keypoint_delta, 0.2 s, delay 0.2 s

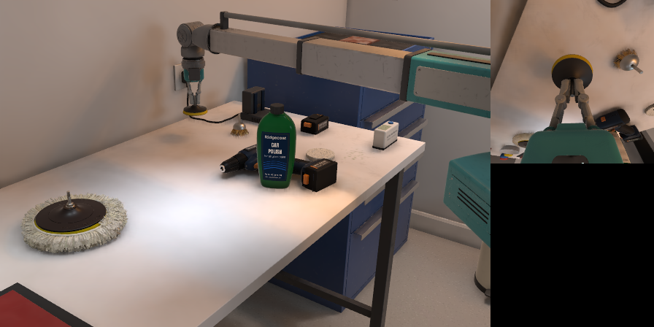R -151 478 1600, 0 100 0, 99 0 15, 5. Camera 1388, 0 39 92, 100 0 0

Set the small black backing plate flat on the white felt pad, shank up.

R512500494505500500495500498
